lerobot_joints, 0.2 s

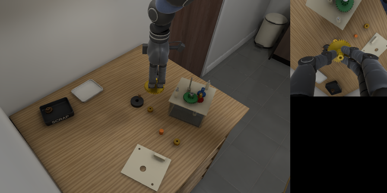R joints 131 22 -119 108 -67 32 41, 710 -47 209, 1 0 -100, -67 74 0, 8, tips 0 -16 176, 15 15 178, -15 15 178. Torso joints 592. Base. Camera 386 428 754, 41 -53 -74, -77 -63 3
{"j1.pos": 131.3, "j2.pos": 21.8, "j3.pos": -118.9, "j4.pos": 108.0, "j5.pos": -66.7, "j6.pos": 31.6, "j7.pos": 41.1, "grip.pos": 5, "thumb_x.pos": 0.0, "thumb_y.pos": -15.6, "thumb_z.pos": 176.4, "index_x.pos": 15.2, "index_y.pos": 15.0, "index_z.pos": 177.9, "middle_x.pos": -15.2, "middle_y.pos": 15.0, "middle_z.pos": 178.1, "t1.pos": 591.9, "forward.pos": 0.0, "left.pos": 0.0, "turn_left.pos": 0.0}

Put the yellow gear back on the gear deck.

{"j1.pos": 134.1, "j2.pos": 26.4, "j3.pos": -119.4, "j4.pos": 112.5, "j5.pos": -68.1, "j6.pos": 32.6, "j7.pos": 40.2, "grip.pos": 0, "thumb_x.pos": 0.0, "thumb_y.pos": -11.0, "thumb_z.pos": 174.3, "index_x.pos": 15.2, "index_y.pos": 11.6, "index_z.pos": 176.3, "middle_x.pos": -15.2, "middle_y.pos": 10.7, "middle_z.pos": 176.5, "t1.pos": 592.1, "forward.pos": 0.0, "left.pos": 0.0, "turn_left.pos": 0.0}
